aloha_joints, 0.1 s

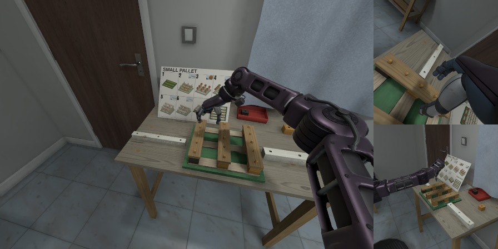R joints 98 28 -94 55 126 -71 -55, 605 -90 143, -1 0 -100, 20 98 0, 60, tips 13 3 105, 20 76 105, 5 76 105, -8 34 55, -18 33 50. Torso joints 550. Base. Camera 138 -1 488, 79 0 -62, 0 -100 0
[1.710, 0.487, -1.645, 0.968, 2.195, -1.244, -0.959, 0.74, 0.013, 0.003, 0.105, 0.020, 0.076, 0.105, 0.005, 0.076, 0.105, -0.008, 0.034, 0.055, -0.018, 0.033, 0.050, 0.550, 0.000, 0.000, 0.000]

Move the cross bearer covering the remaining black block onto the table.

[1.640, 0.411, -1.637, 0.937, 2.159, -1.168, -0.949, 0.74, 0.013, 0.002, 0.105, 0.020, 0.075, 0.105, 0.005, 0.076, 0.105, -0.008, 0.034, 0.054, -0.018, 0.033, 0.050, 0.550, 0.000, 0.000, 0.000]
